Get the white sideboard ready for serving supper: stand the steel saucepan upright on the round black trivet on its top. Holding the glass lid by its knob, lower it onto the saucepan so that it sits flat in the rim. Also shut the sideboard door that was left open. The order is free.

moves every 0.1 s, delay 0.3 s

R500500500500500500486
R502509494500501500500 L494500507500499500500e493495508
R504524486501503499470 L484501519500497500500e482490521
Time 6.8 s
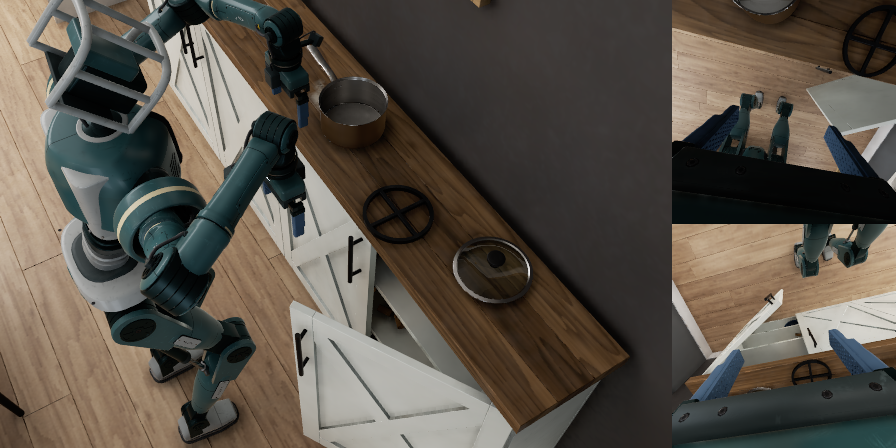C553 R475777461500600500449500586110e438736398 L474783537500600500551500414110e421747587

R506537479501505499500 L476500528500495500500e475492530
R507545476501507499470e495538477 L473501530500494500500
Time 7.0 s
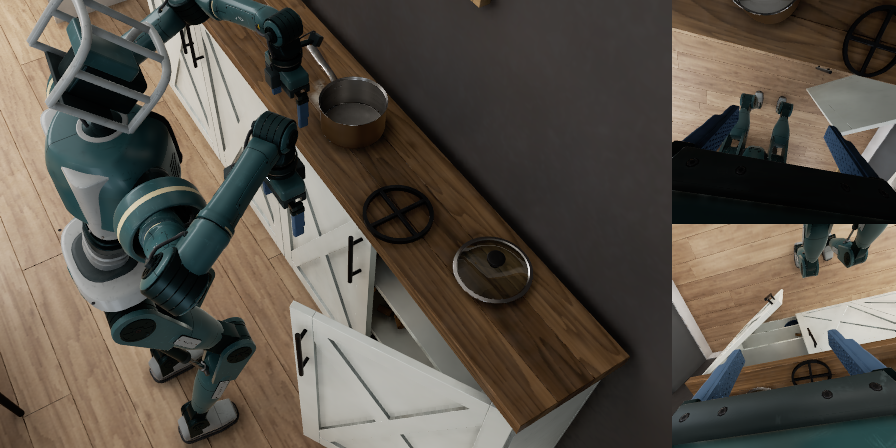C553 R475779460499600500450500586098e438737397 L473783538500600500552500414110e420746588

R507548474501507499500e485530481 L472501531500493500500
R507549473501506498470e475517486 L472501532500494500500
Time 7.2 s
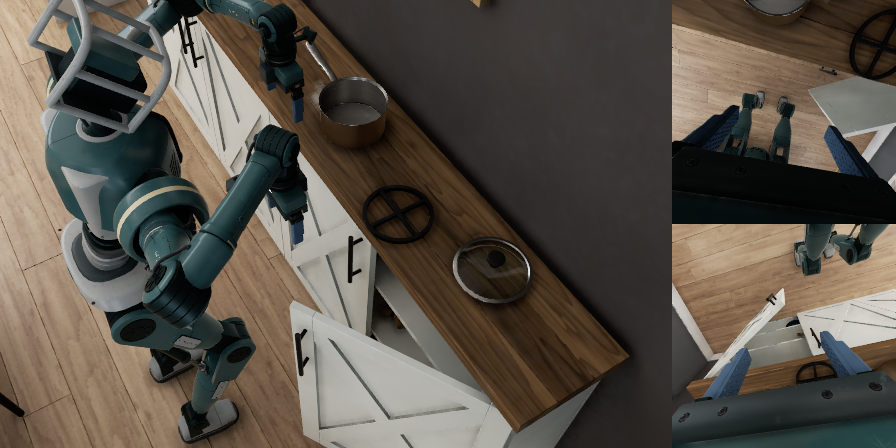C553 R476786456500600501453499588080e439745392 L468783544500600500555500416110e414744595

R507549473501506498500e471506491 L472501533500494501500
R508549473501507499470e475499496 L472501533500494501500
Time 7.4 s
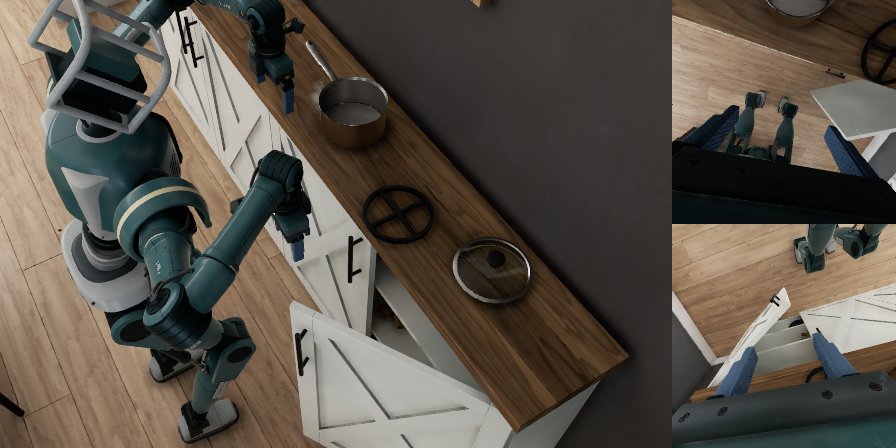C553 R478797451501600502457499590062e436752388 L463783551500600500559499419110e409744602

R508549472501507499500 L472501532500494501500
R508549473501507498474 L472501531500494500500
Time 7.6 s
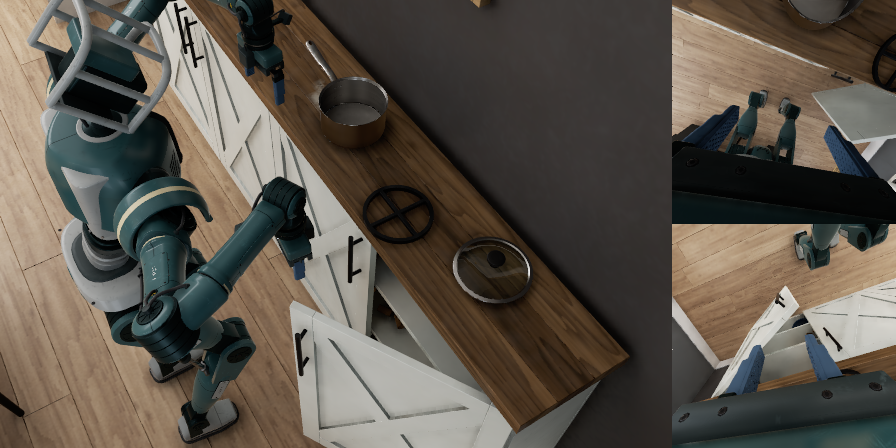C553 R479807445502600503461498592044e430754386 L456783558500600499562499422110e402745608

R507550475501507498500 L472501532500494500500
R507551477501507498500 L472501532500494501500
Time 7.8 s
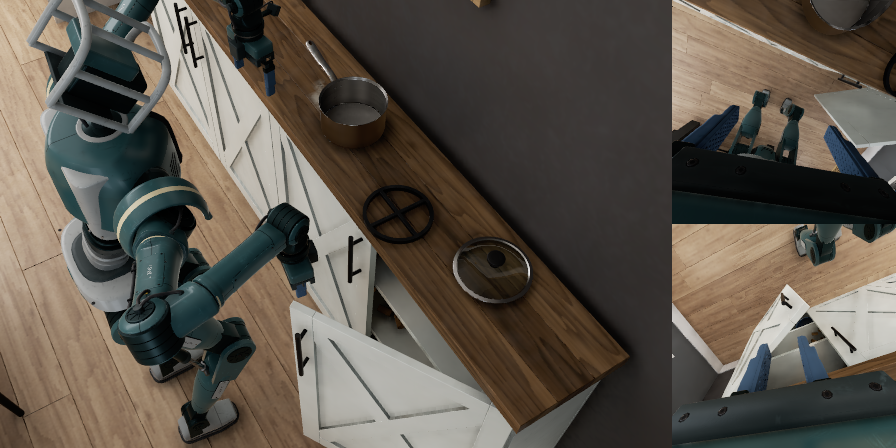C553 R481818440503600504465497594026e426753385 L451784565500600499566499425110e396747614

R506538484500505499500e508495503 L480501524500496501500
R503517493e508484507 L491500510
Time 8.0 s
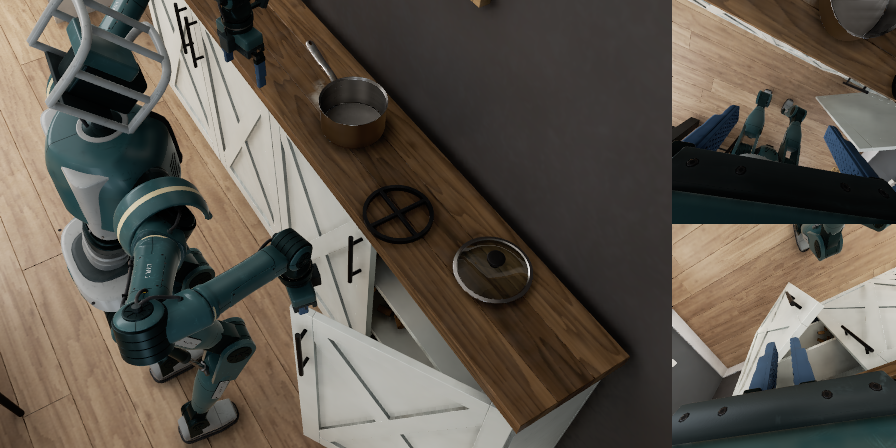C553 R482829434504600505470496595009e424753385 L444784572501600499569499428110e388749619

Re506477511
Re506474514
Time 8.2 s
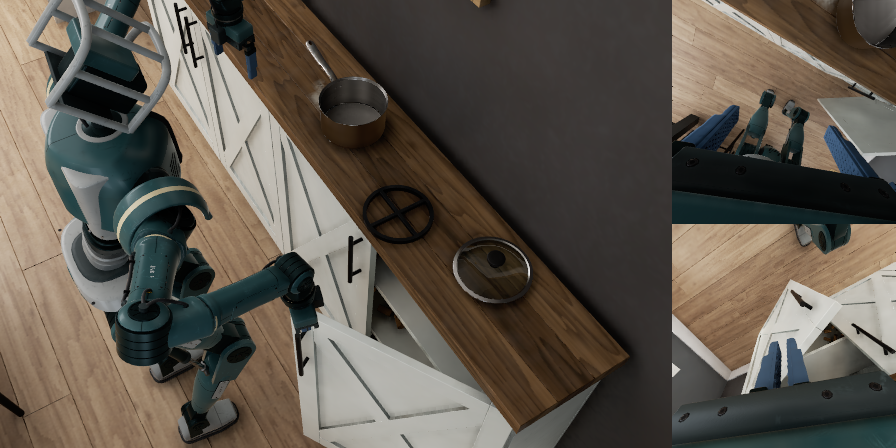C553 R484838431505600506474496596009e426753385 L440784578500600499572499430110e382751622

R500499500e507475515
Re507475516
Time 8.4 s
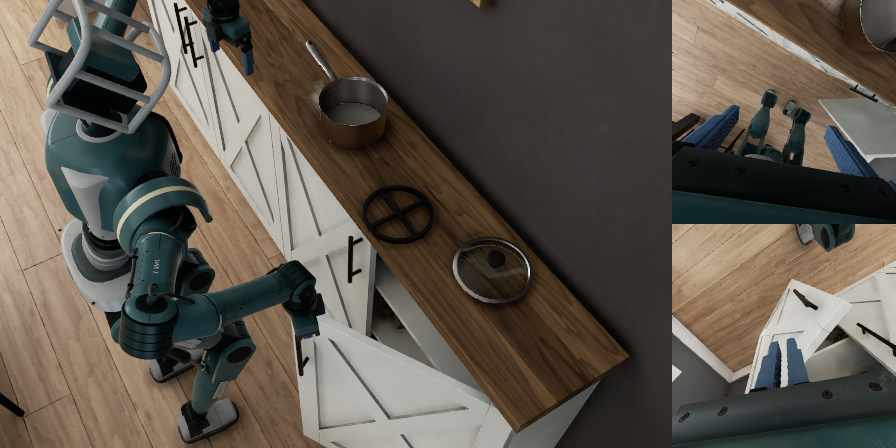C553 R484839430505600505474496597009e428748388 L439784578500600499572499430110e382751623

Re508476517
Re509477518
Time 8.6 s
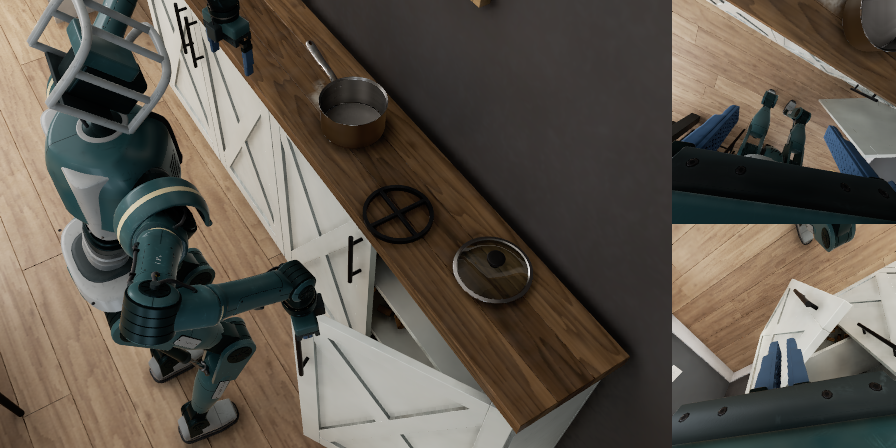C553 R484839430505600505474496597009e429743391 L439784578500600499572500430110e382751622

R501500501e509478519
R501500501500499499500e510480520
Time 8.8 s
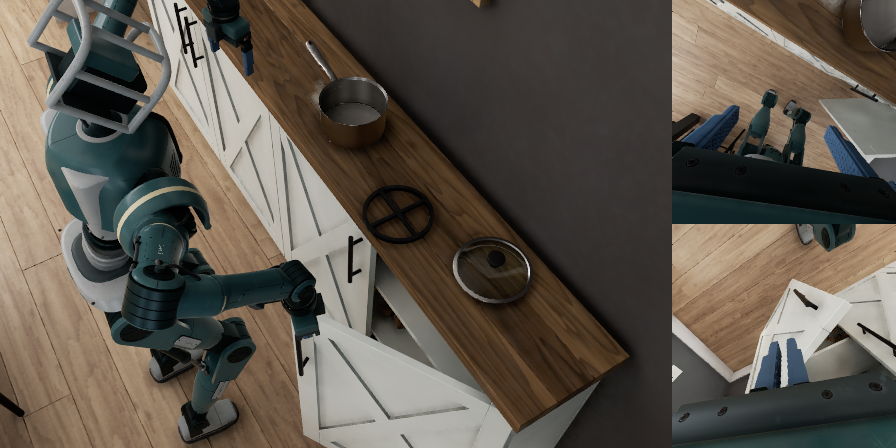C553 R484839430505600505475496597009e430740393 L439784578500600499572500430110e382751622

R501502500500500499491e510483518 L499500502500499500500
R502520496501502499500e518502504 L490500513500497500500
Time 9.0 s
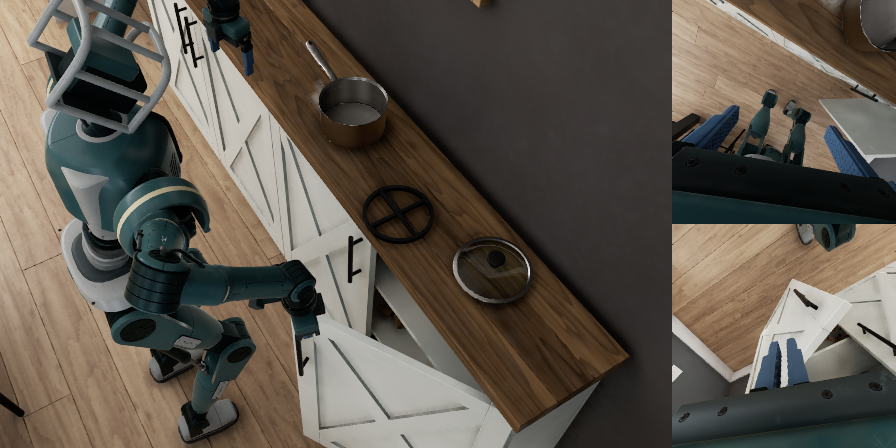C553 R484839430505600505475496597009e433733399 L439784578500600499572500430110e382751622

R505542493501505499500e531521493 L479501525500495500500
R506553498501506499500 L475501529500495500500
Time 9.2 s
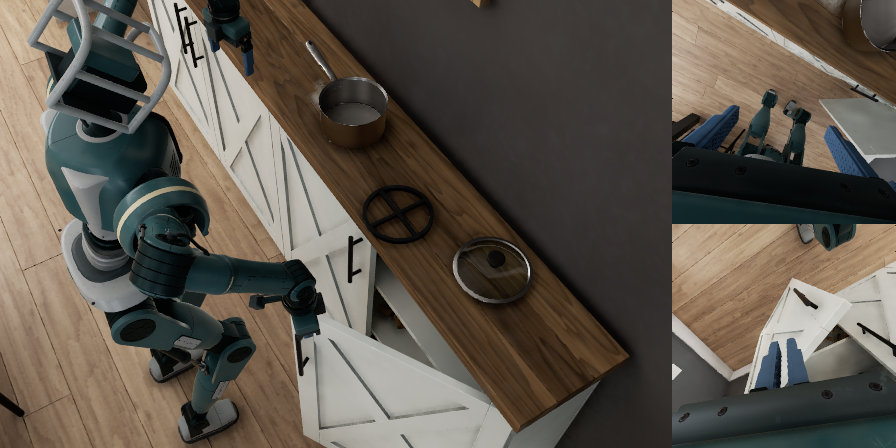C553 R484839430506600505474496597006e435729403 L439784578500600499572500431110e382750623

R506551506501506499500 L476501526500495500500e468508509
R509538515501504499500 L485501517
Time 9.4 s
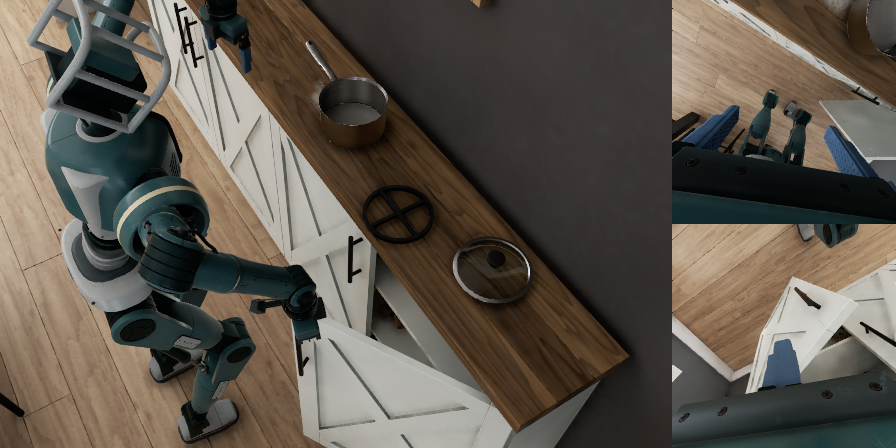C553 R485848429506600506478496597000e442733401 L435784583500600499575499433110e376752625

R512525520501503499500
R514512523
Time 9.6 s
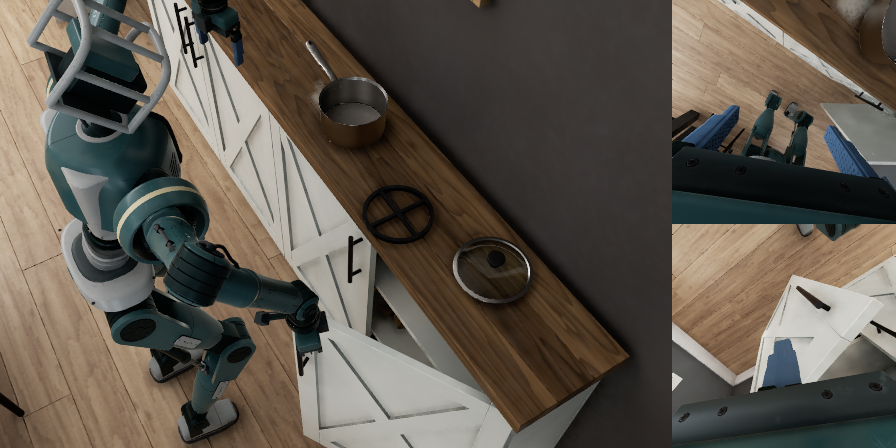C553 R485856429507600506481495598000e447736401 L431784588500600499576499435110e372754626

R514504525501501499500
R516500529504499495500
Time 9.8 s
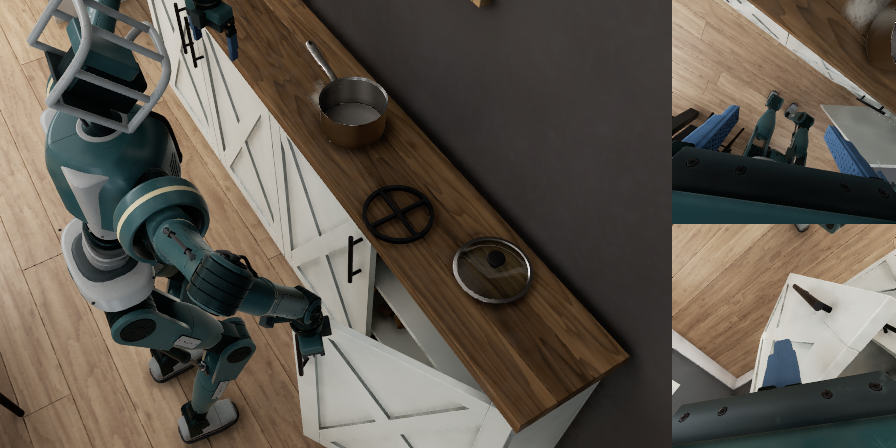C553 R487864433508599507483495598000e455743400 L428784591501600499577499437110e367755628

R518499532508497490500
R522499535511496486500 L500500500
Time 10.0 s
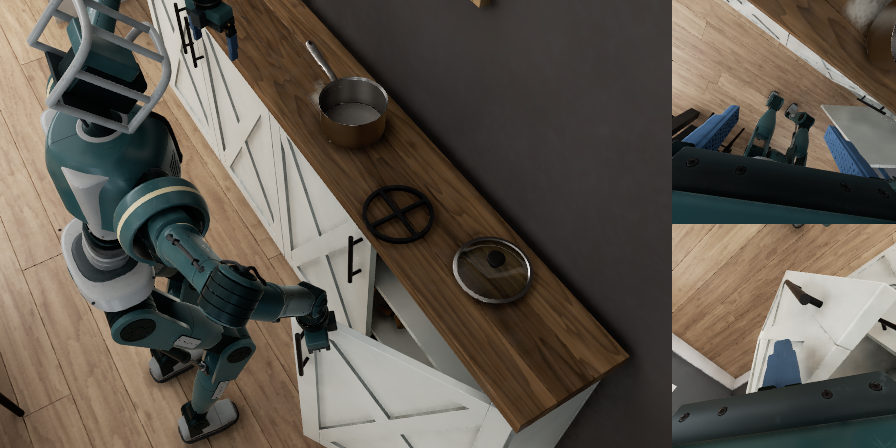C553 R491866439508599507485494599000e459751398 L428784591500600499577499437110e367755628

R524499536511496485500
R526500535511496484500
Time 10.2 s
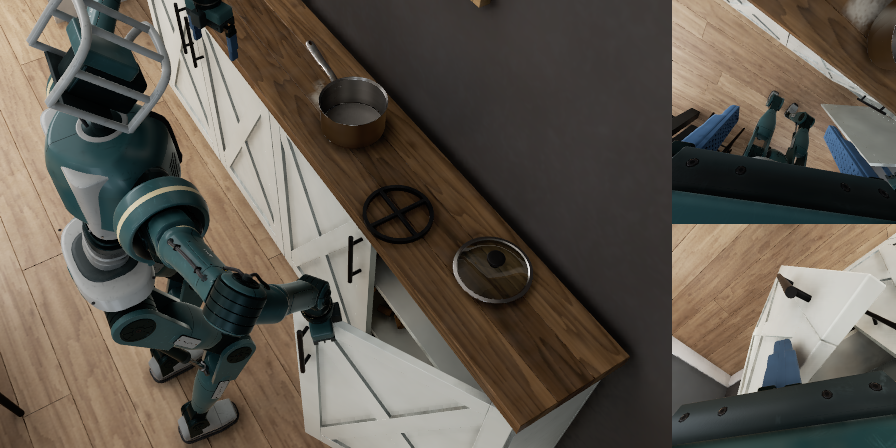C553 R494866444513599511483491598000e459754398 L428784591500600499577499437110e367755628

R529500534511497484500
R530500533510497485500
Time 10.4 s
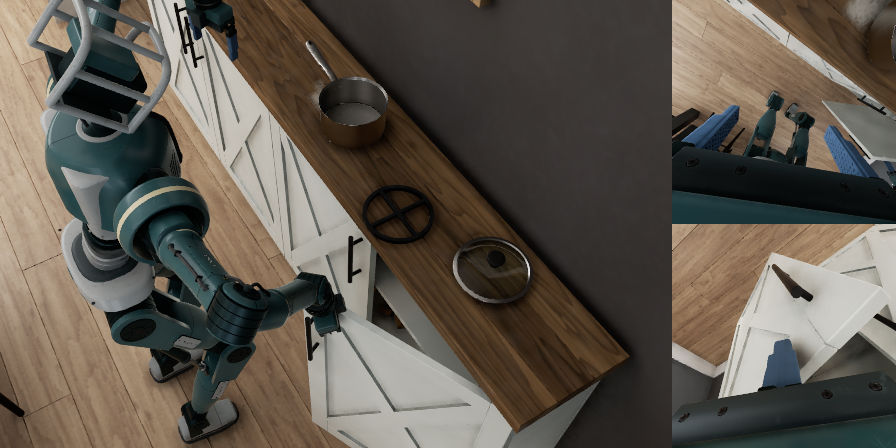C553 R500866454525594521478484596000e460762395 L428784591500600499577499437110e367755628

R532499532509497484500
R532499530509497484500
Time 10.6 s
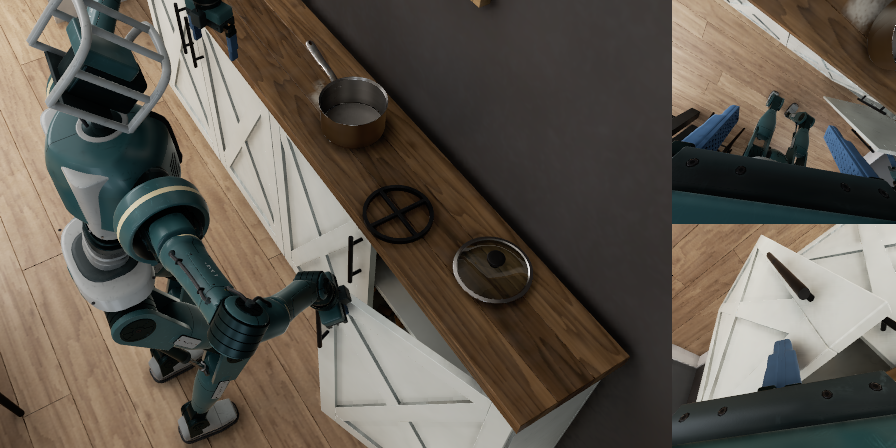C553 R506866462535589530473479594000e460770393 L428784591500600499577499437110e367755628

R531499527509497484500
R526499522508498486500
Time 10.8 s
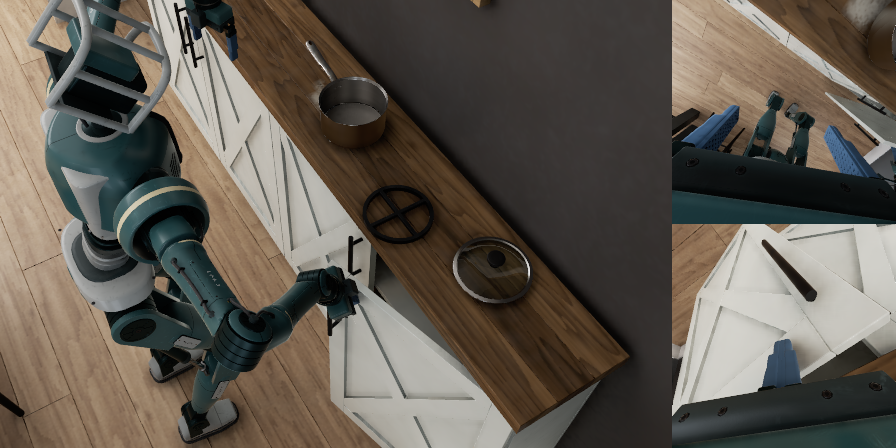C553 R513866469544582537469476592000e461779392 L428784591500600499577499437110e367755628

R520498518507498488500e498530503
R517498515506498490500e490538501
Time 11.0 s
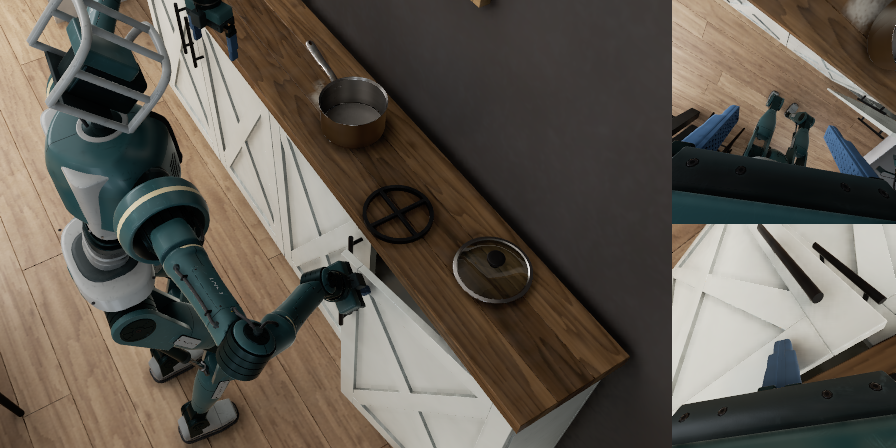C553 R518866473551576541465474590000e461783392 L428784591500600499577499437110e367755628

R516499511504499492500e486542502
R516499508503500493500e489535504
